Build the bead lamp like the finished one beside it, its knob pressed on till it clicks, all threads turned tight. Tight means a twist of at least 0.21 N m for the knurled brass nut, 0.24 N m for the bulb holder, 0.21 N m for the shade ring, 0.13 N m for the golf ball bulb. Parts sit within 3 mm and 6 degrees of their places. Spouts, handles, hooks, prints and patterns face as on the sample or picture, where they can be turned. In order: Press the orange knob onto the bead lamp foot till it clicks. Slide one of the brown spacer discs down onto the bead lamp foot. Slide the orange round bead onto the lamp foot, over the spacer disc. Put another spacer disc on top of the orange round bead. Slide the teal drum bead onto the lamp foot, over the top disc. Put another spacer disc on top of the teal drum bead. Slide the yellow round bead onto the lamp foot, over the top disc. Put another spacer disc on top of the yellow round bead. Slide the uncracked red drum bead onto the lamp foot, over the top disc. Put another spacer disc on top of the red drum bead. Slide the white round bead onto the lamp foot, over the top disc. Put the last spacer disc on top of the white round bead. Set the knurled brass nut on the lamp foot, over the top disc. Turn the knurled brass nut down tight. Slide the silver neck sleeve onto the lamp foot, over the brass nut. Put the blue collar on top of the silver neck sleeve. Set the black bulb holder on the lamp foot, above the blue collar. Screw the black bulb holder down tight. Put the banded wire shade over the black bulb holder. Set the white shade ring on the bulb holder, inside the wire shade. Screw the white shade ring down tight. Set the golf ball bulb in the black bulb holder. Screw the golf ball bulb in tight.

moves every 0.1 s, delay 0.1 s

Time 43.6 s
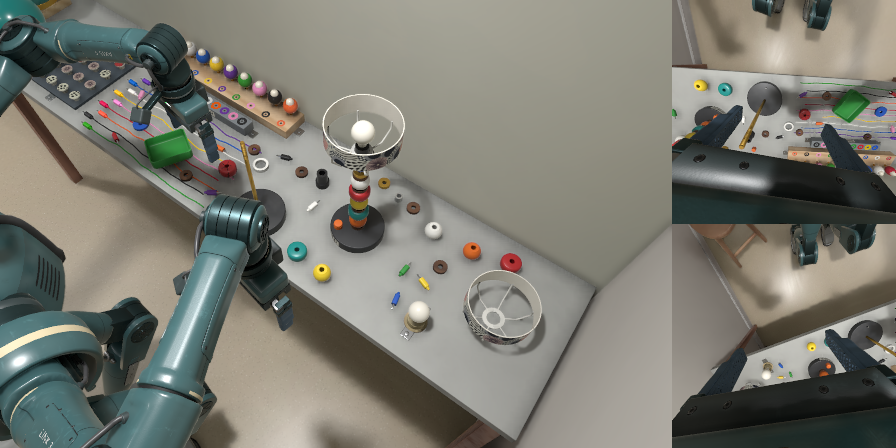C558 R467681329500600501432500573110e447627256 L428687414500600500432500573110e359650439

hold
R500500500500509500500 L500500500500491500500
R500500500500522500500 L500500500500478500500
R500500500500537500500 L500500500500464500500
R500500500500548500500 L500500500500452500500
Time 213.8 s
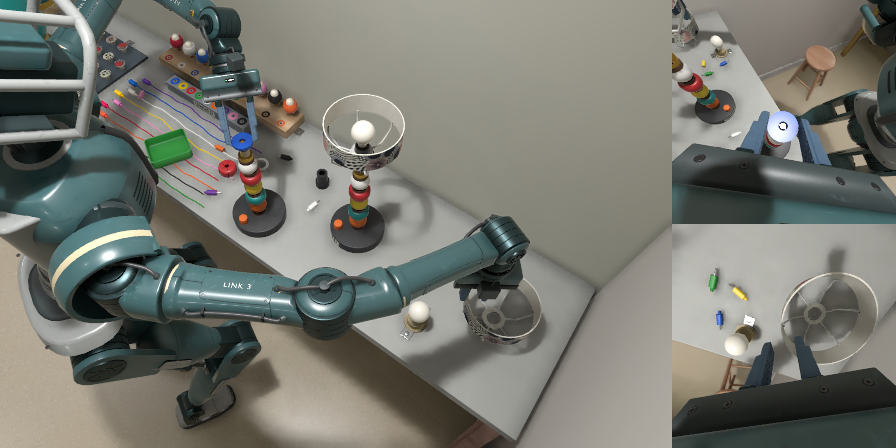C558 R563728352501600500600499498030e492670322 L451688415514571431402501481041e385651500

L500507500
L500508500
L500507500500500500516
hold
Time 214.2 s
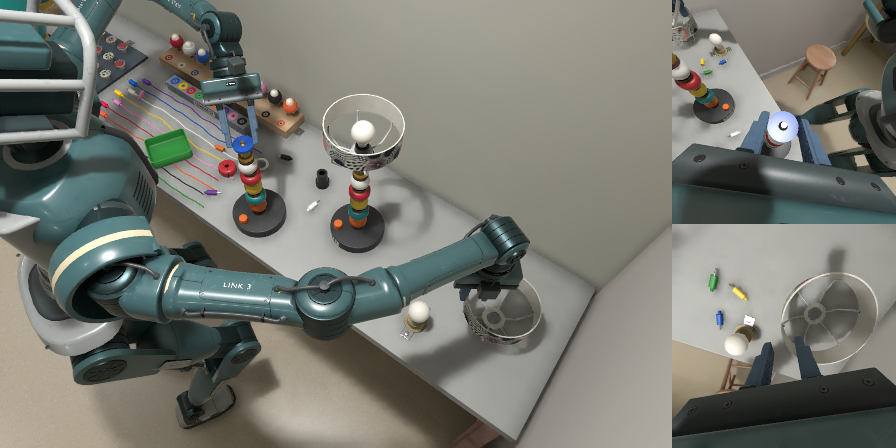C558 R563728352501600500600499498030e492670322 L451691415514571431402501481041e385651500

hold
hold
hold
hold
L498496511
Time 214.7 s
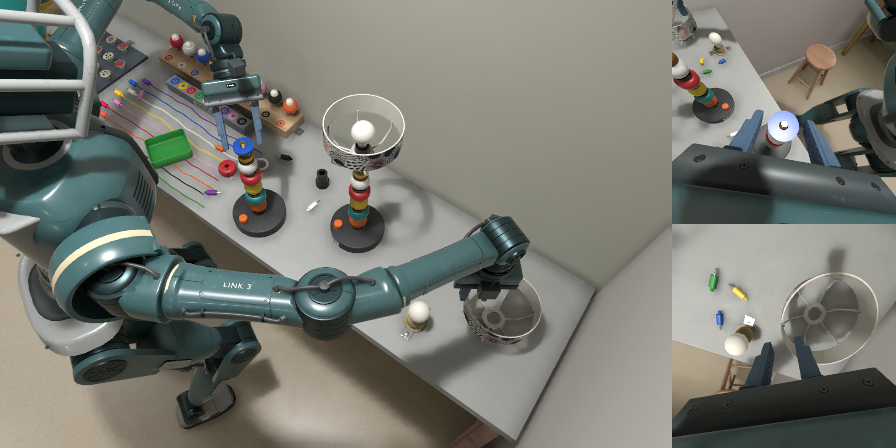C558 R563728352501600500600499498030e492670322 L451691415514571431402501481057e385652500

L496492523
L496490535501499501500
L498493541503497502497
L508508535507493502500
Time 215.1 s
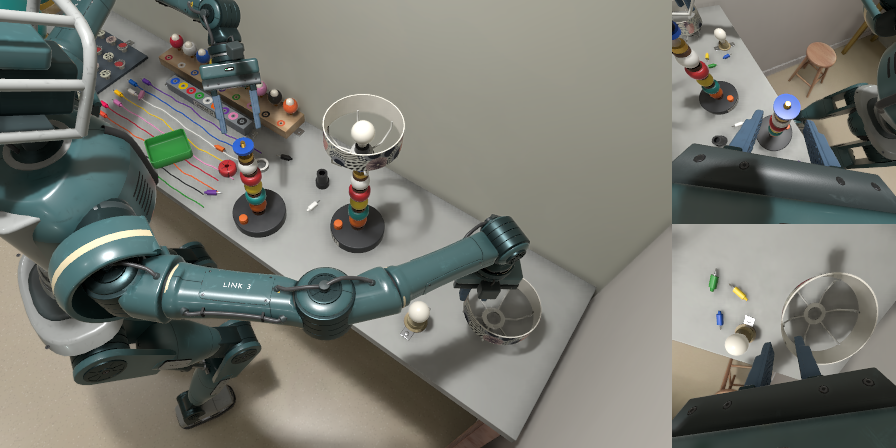C558 R563728352501600500600499498030e492670322 L450689423514571431402501480057e379653503

L517525523511489503500
L524535511513488504500e517489492
L526538506514487504500e524487488
L526539504513487505500e529488485
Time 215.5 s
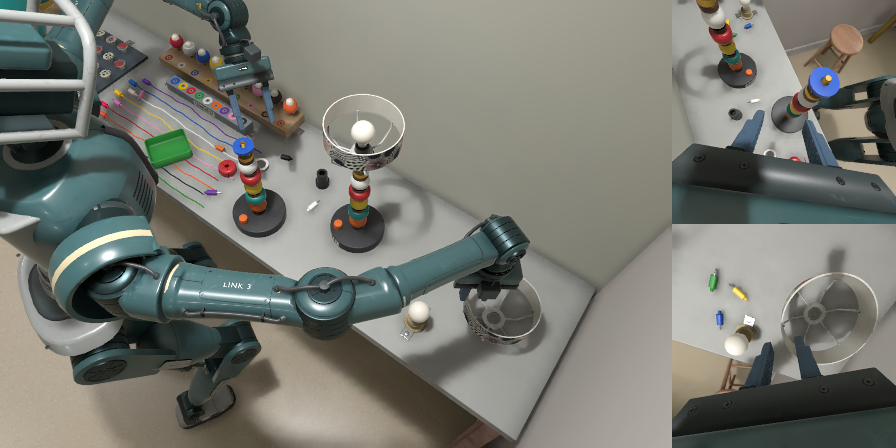C558 R563728352501600500600499498030e492670322 L457699434520582446406500465054e379651502

L526539504512486506500
L527540506512486506500
L527540507512486506500
L529540509511487507500
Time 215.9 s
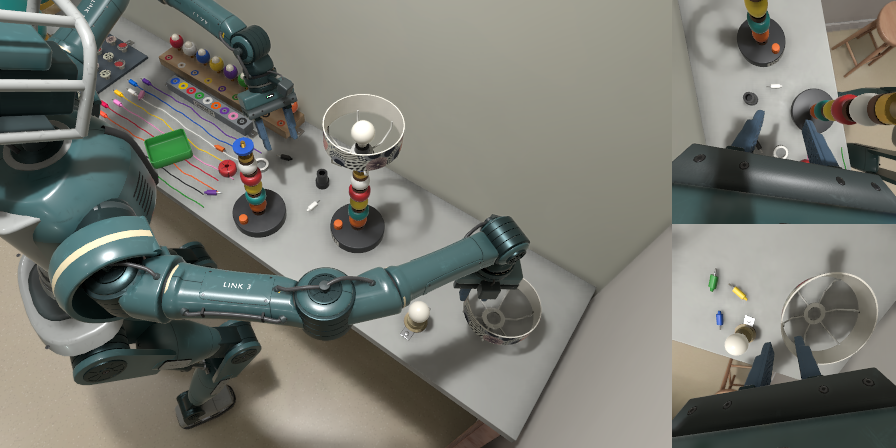C558 R563728352501600500600499498030e492670322 L468715436521591465415500448054e392648495

L530540511510487507500
L529535510510486507500
L526528507510486508500
L523519502509486509500
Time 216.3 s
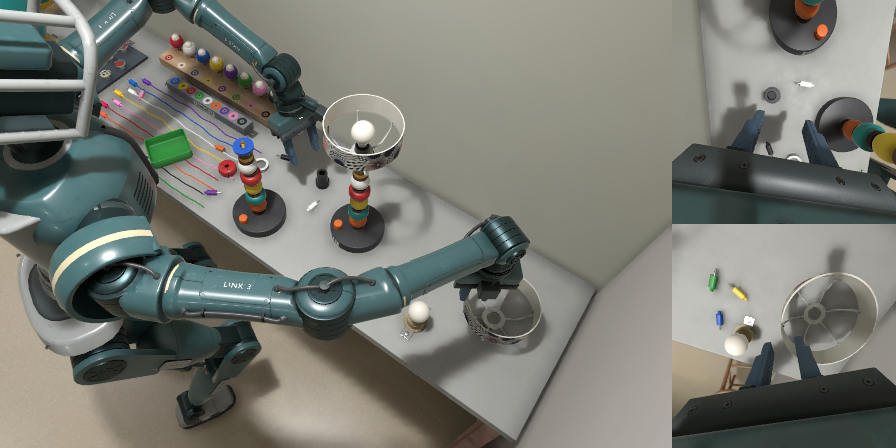C558 R563728352501600500600499498030e492670322 L480731440516597483427500432054e408650485

R500500500 L520511499509486509500
L517504494508486509500
L514502492507487509500
L508508493505491506500
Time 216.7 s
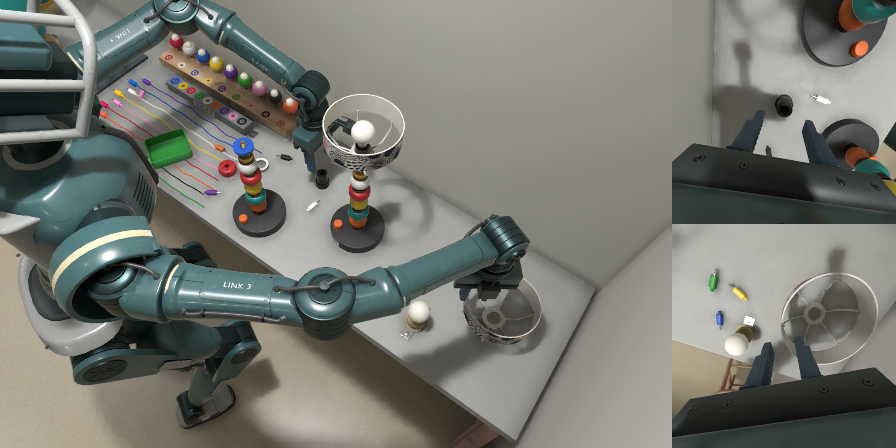C558 R563728352501600500600499498030e492670322 L488735439504600497442500419054e420653472

L504514497502496503500
L501511499
hold
hold
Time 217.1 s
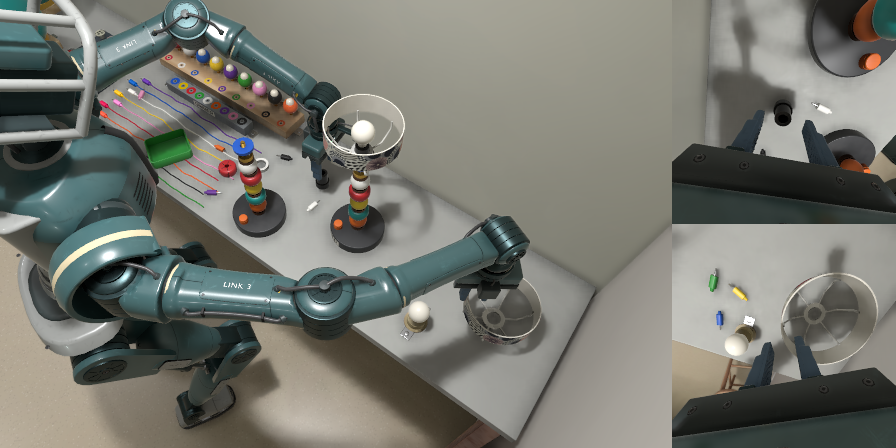C558 R563728352501600500600499498030e492670322 L490739438500600500447500415054e425657465

L500500500
L500502501
L498511501
L497521502
